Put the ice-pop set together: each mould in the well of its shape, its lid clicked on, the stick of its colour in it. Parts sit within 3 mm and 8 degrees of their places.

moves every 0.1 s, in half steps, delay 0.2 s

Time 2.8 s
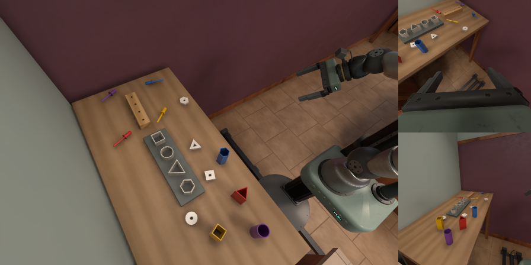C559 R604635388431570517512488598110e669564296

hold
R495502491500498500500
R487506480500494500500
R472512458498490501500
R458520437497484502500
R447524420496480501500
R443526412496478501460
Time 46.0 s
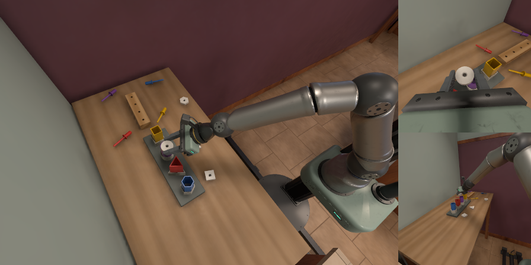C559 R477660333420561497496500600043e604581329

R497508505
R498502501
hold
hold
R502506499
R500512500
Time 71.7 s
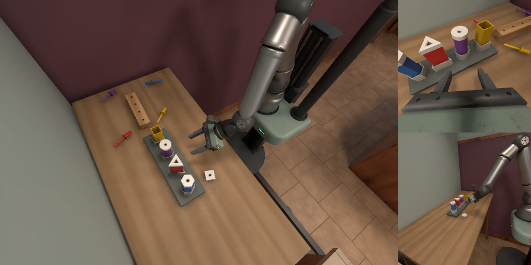C559 R503678340425565489485500599062e569568397

R568522434
R559520443499498498500
R548516454
R532510470502498499500
R519508482
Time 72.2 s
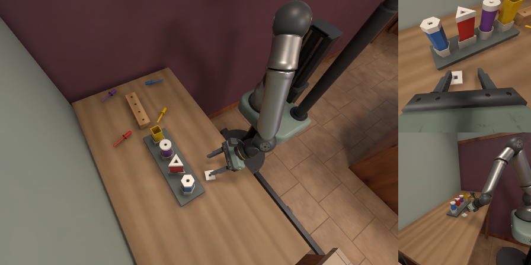C559 R521684323426566487483500598062e567573384

R508504491
hold
hold
hold
R490508500e486506498
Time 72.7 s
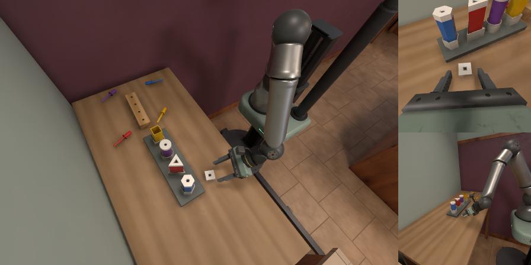C559 R528686317427567487482500598062e566575380

R480520498
R473528495
R473530495
R476526496
R482518496
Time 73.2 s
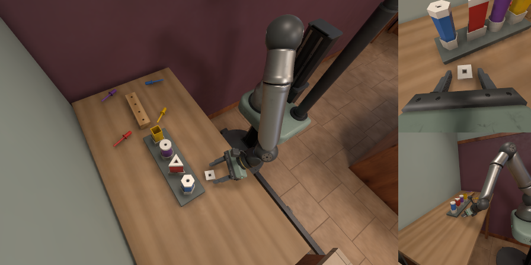C559 R523691317427567487482500598062e562578378

R492508499
R497502500
hold
R500500500498500501464
hold
hold
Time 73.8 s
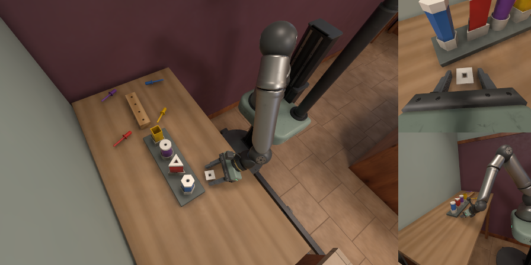C559 R520694316427567486482500598062e559581375

hold
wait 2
R500486500
R500470500
R500444500
R500424500
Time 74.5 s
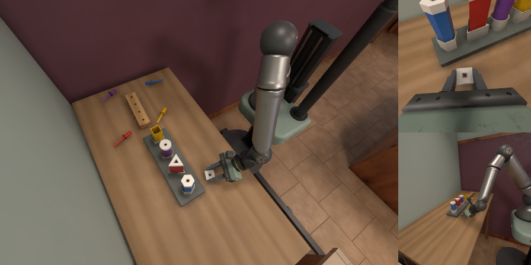C559 R520694316426566486482500598037e559580376

R500408503
R495404504502498499500
R480412513502496499500
R463426524500494500500
R443450537498488501500
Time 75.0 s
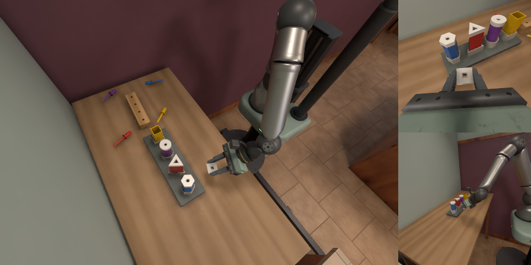C559 R520674316426566486481500598037e571570389

R429474549500486500500
R421490555500484500500
R418496554500484500500
R419500556500484500500
R420500553498484501500
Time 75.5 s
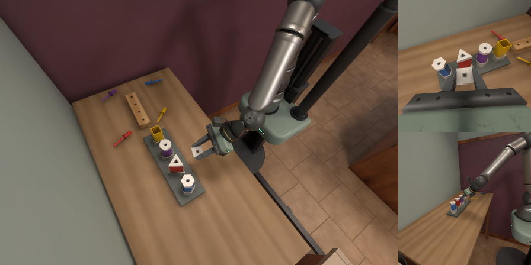C559 R503660327429566478470500595037e579564403

R421500555498484501500
R421500555500484500500
R422500553500484500500
R426502551500486500500
R436504545500488500500
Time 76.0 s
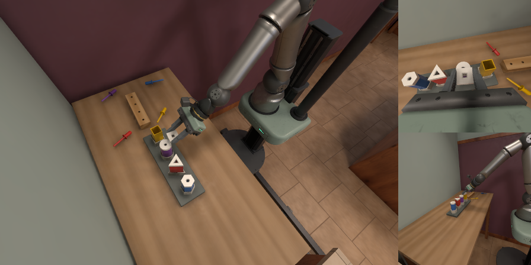C559 R480660342433566467455500590037e574565408

R450506534500490500500
R469510519
R487514506498498501500
hold
hold
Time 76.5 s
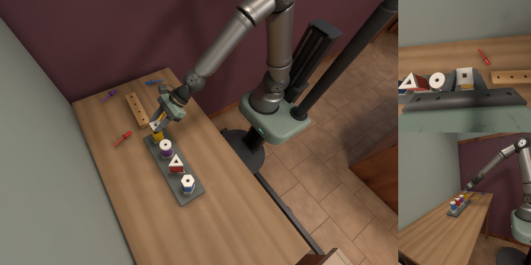C559 R465662353437567460447500585037e562568417

hold
R500500500
hold
R500506500
R500512500502498499500
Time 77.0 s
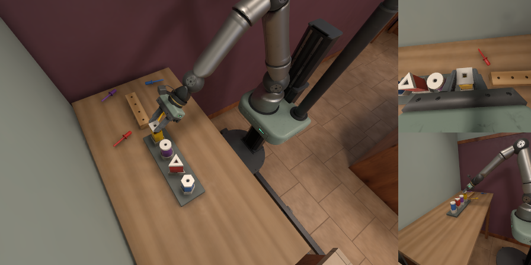C559 R464663353437566459446501584037e560569419

R500512500
R502512499
R500514500
R500516500
R500518500
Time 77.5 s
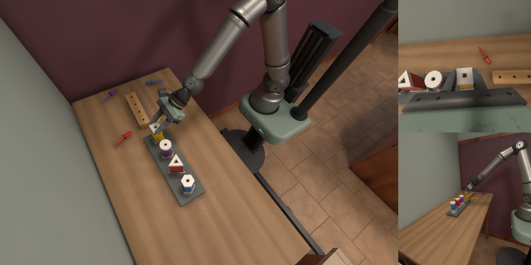C559 R465666353438567459446500584037e558570420

R500516500
R500516500
R500522500
R500526500
R500528500
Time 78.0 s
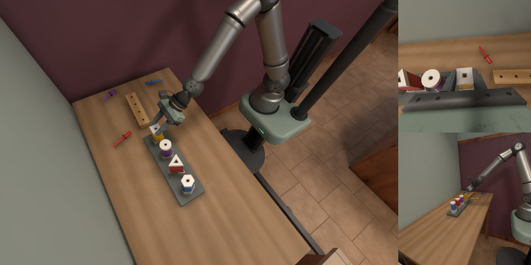C559 R464668353437566459446500584037e553572423

hold
hold
R500516500
R500504500502500496515
R500502500
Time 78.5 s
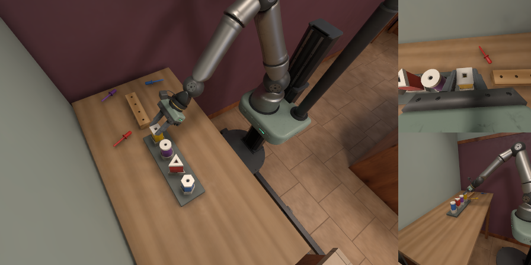C559 R465668353436565459446500584037e553572424

hold
hold
hold
hold
R507486505
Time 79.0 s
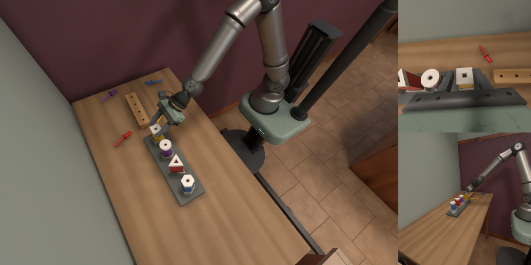C559 R464669353437567459446500584052e554572422

R513474510
R517468525502494499500
R516470536503488498500
R510480538503486498500
R504494538503484498488
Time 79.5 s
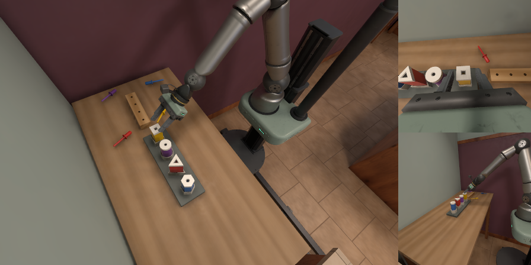C559 R467663357439567458443500582052e560569422

R500502551505478496500
R501502566505472496500
R502500567505470496500
R503502562505474496500
R502504552505478496500
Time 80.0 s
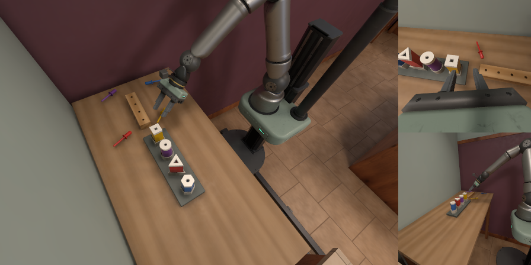C559 R468662370449570451429498571040e564569433

R500506548505478496500
R500518558505474493500
R503534572505470493500
R503556572506470495500e463538560
R504574563506474495500
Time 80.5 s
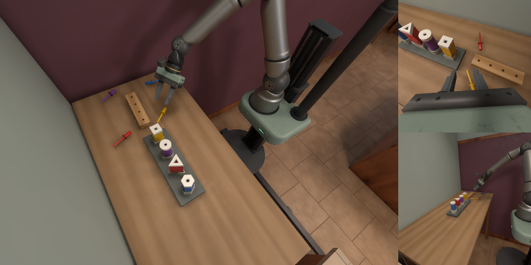C559 R469664388467575443413499549040e562571442

R502576547505480496500
R500566533503486498500
R502546522502492499500
R500528513502496499500
R499512506
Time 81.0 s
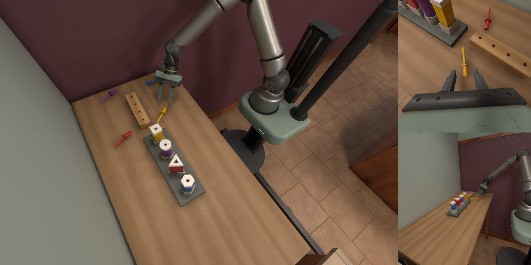C559 R469683402482578441405500530040e551582456

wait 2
R500500500
hold
R499506496
R497518490
R495528481
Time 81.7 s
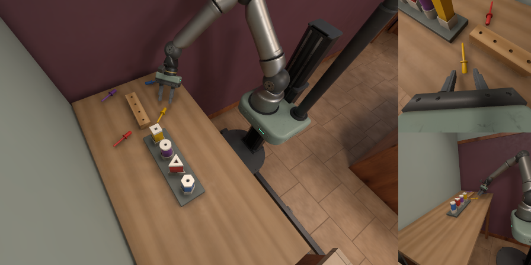C559 R469685403483579441404500529040e549584457

R494536477
R494536477501500502500
R495530484
R497518490
hold
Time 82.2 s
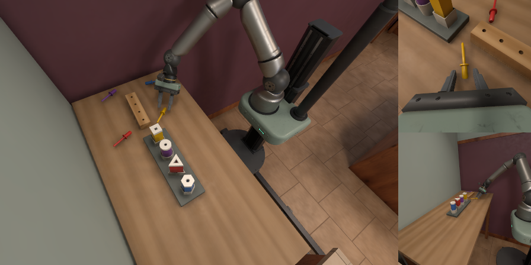C559 R468693398482579441404500529040e543588457

hold
R500498500500500500460
hold
hold
hold
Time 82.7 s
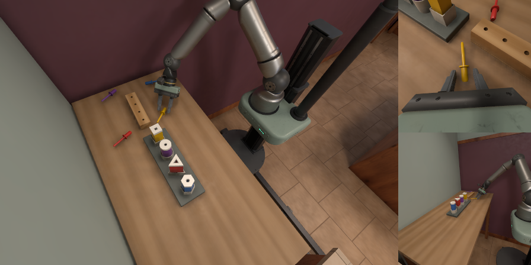C559 R468695396482579441404500529034e542590457

hold
hold
R500486500
R500468500500498500500
R502444496504494505500e529470488
R501422492509488511500
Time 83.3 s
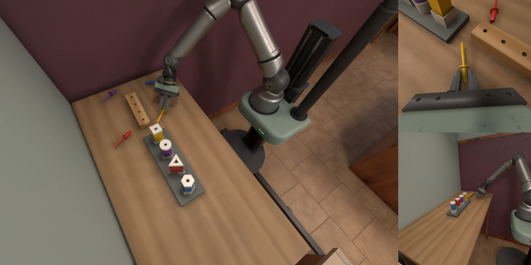C559 R468694396482579441404500529015e542589456

R500406487514482517500
R498402481516478520500
R501400479516476523500
R500400480517474525500
R500402477521470527500e552466459
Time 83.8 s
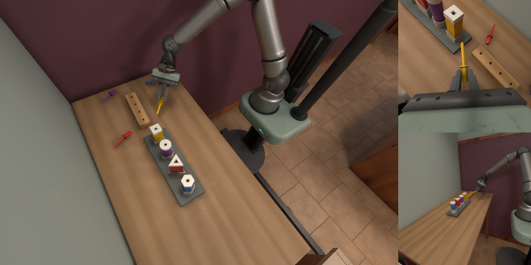C559 R468672394480582447402486515015e554577447

R497408474525466531500e547472460
R498426468530460538500e545476460
R497450461533454545500e539480462
R495474458536452548500e531484468
R495490458537450550500
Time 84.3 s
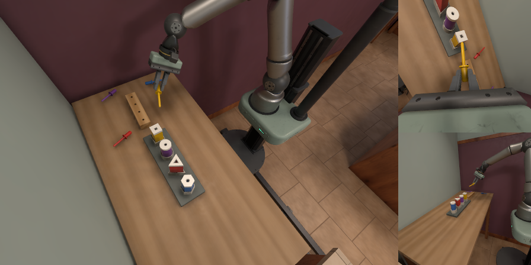C559 R467645385468585459415455473015e568568435

R495498458538450549500
R497498457538450549500
R497496454536448548500
R498496456536450548500
R498496456537450550500
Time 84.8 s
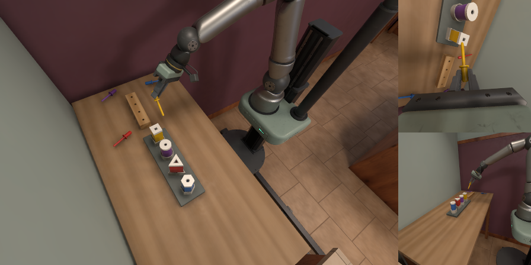C559 R466643373446577467467445424015e575564427

R498496453537450550500
R497498454537450547500
R500498454536452546500
R501500459529458541500
R502502468523468533500
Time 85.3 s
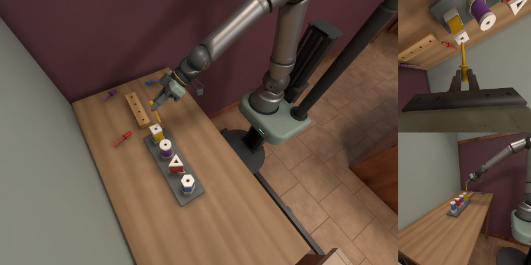C559 R466642361430560461531476408015e577564423

R500510480516480520500
R500510490509490511500
R499508498504496505500
hold
hold
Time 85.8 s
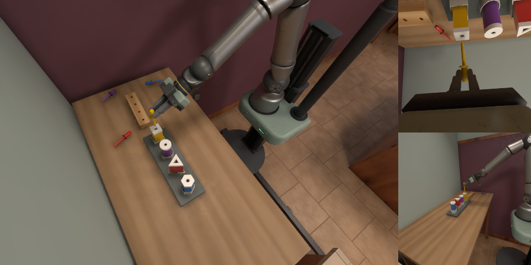C559 R466643354427551454553500415015e575564418

hold
R500506500
R500512500
R500516500499500498500
R500514500
R500516500
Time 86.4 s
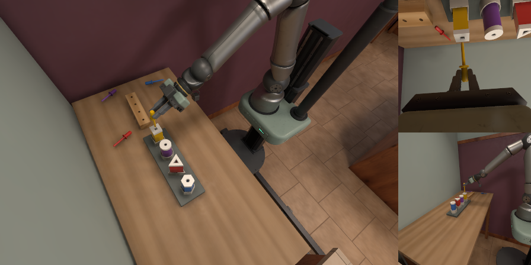C559 R466645354427551454554500416015e574564417

R500520500
R500530500
R500540500
R500546500
R500548500
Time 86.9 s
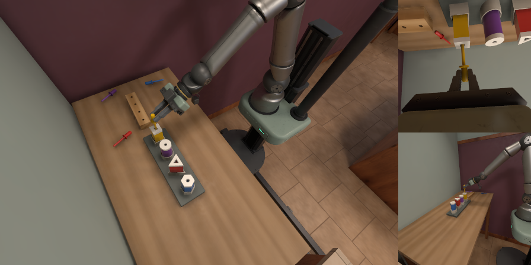C559 R466651354428551454554500416015e571565416

R500540500
R500528500
R500516500
R500510500
R500504500
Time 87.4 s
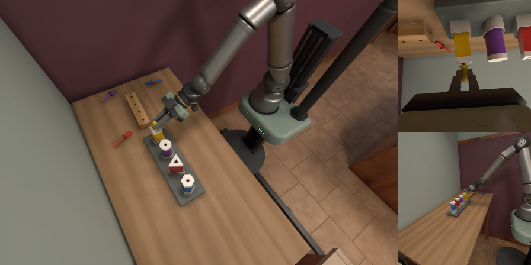C559 R466662354428551454554500416015e563568414

hold
hold
R500500500500500500515
hold
hold
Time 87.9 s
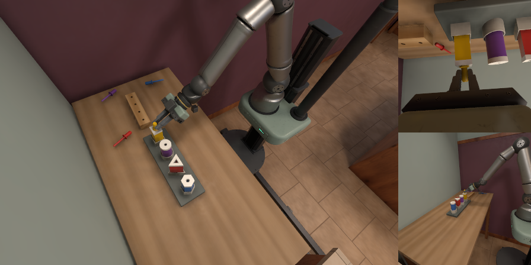C559 R466663354428551454554500416016e562568414

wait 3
R507488502
R512472509501498502500
R513456513510488510500
R504448515519478518500
R490448510529464528500
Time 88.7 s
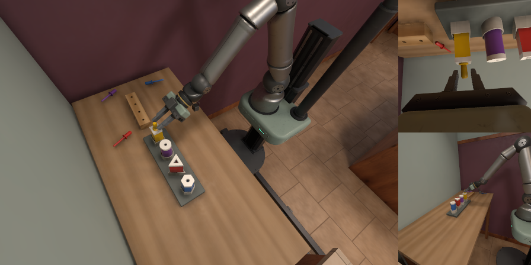C559 R467660355427551453554500416030e566567415

R478456507540452537500
R469468506543448542500
R471474505545446544510
R471482505546446543500
R472490507546446543500
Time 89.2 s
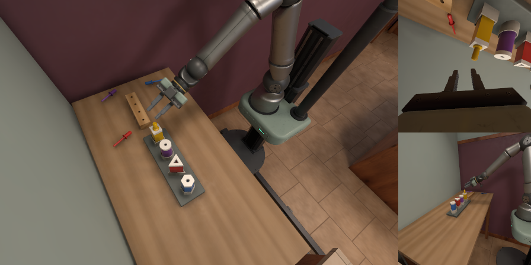C559 R465648358431546444572536441030e569566421

R472496507545446544500
R472500507543446542500
R472502507546446543500
R472504507545446544500
R473504508545446544500
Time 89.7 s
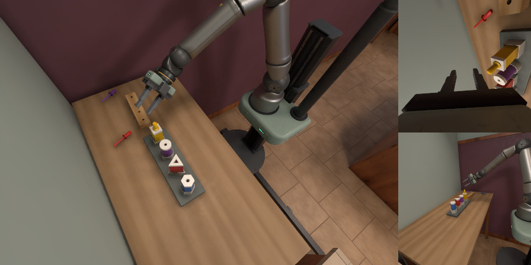C559 R456644359447548430558580511040e560569426

R472504509545448544500
R470506511545448544500
R470512511545446541500
R470528514545446541500
R470546511543448542500
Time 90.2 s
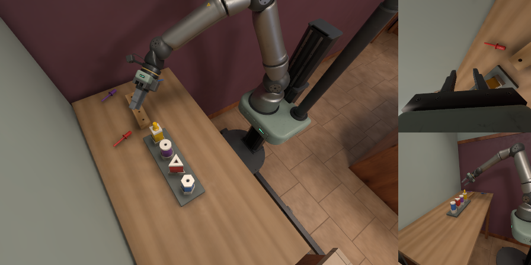C559 R448646362461559430502577564040e550574426

R470570511542450541500
R471590512541454539500e454534490
R475602510536458536500e455534479
R476600509532462531500e458534472
R481588508527468527500e463532476
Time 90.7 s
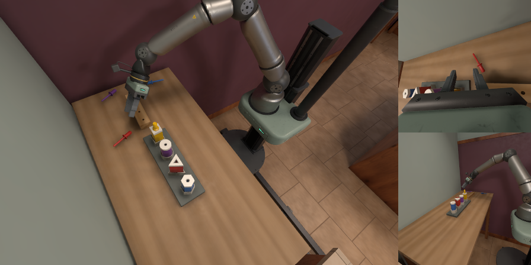C559 R439662365467573440442535574040e538582424

R485572507522474521500e471526479
R489550506516482513500e482518486
R494530502509490508500
R498512504504496505500
R500502500
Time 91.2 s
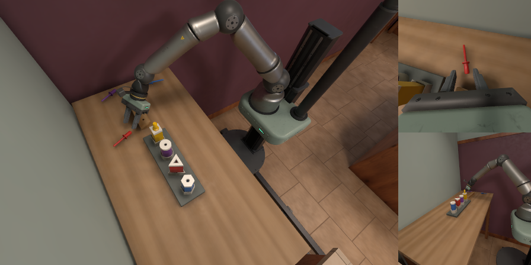C559 R434684367466579448419503558040e529590418

hold
hold
R495512494
R490524487
R488534481
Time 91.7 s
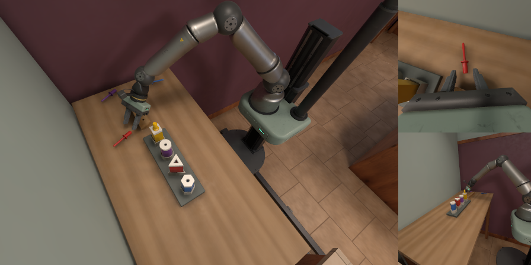C559 R434685367465579449417500557040e528591418

R487536480
R486532483e482522481
R493524488e490514480
R497512492
hold
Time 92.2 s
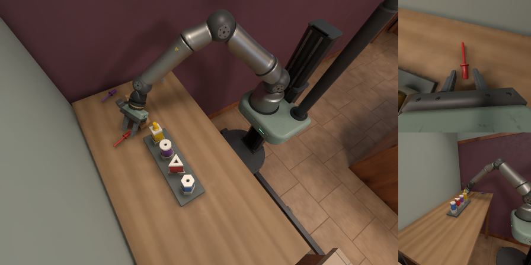C559 R431694363466579449417501557040e523597415

hold
R500498500500500500460
hold
hold
hold
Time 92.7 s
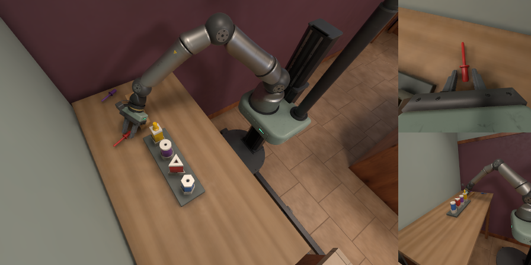C559 R430695362465579449418501557019e522598414

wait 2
R500484500
R502466499500502500500
R511438494497508492500
R517414489492514483500
R523400484490522477500
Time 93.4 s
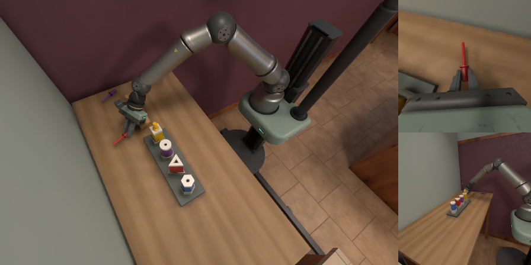C559 R430691362465579449418501557015e524596413

R528398481486526473500
R531394478485528471500
R533396477486530470500
R537400473484534464500e538472490
R544408468479540458500
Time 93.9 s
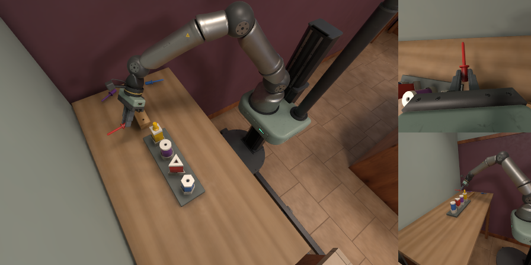C559 R437664357472580447434524572015e536584406

R551432465474548451500
R558458457472554445500
R559480456471556441500
R559492456471556441500
R557498455470556442500
